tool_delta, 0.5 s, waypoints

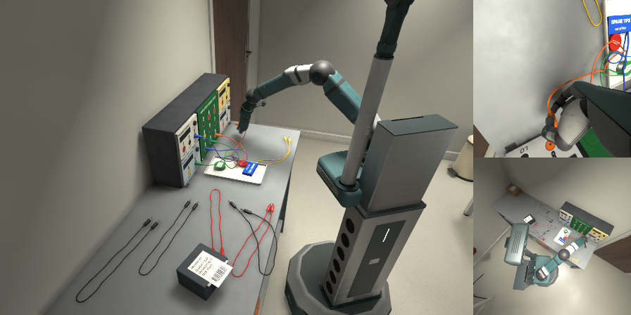R 15 784 1404, -32 57 76, -12 77 -63, 2, tips 17 34 106, 18 57 108, 7 46 62. Base. Camera 857, 0 58 81, 100 0 0

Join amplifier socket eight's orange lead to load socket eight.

R478502556499499496498t501504498i501496498m500500500
